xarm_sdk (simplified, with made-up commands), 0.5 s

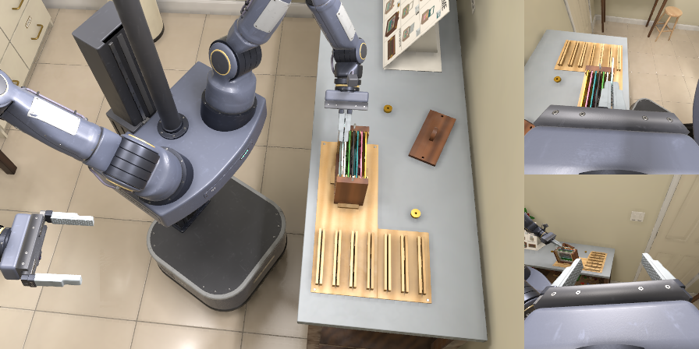R 229 -433 1313, 78 59 -21, 62 -77 16, 110. L 398 217 1006, 41 -70 -58, -86 -50 0, 2. Base. Camera 731 -474 2169, -33 36 -87, 80 60 -6
right.set_servo_cartesian([229.2, -432.9, 1313.3, 143.1, -74.8, 74.7])
right.set_gripper_position(850)
left.set_servo_cartesian([397.7, 217.1, 1006.1, 179.9, -54.3, -59.6])
left.set_gripper_position(15)
base.move(0.0, 0.0, 0.0)

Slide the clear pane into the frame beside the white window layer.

right.set_servo_cartesian([229.7, -432.7, 1313.3, 143.0, -74.8, 74.8])
left.set_servo_cartesian([397.4, 217.7, 956.6, 180.0, -54.2, -59.6])
left.set_gripper_position(0)
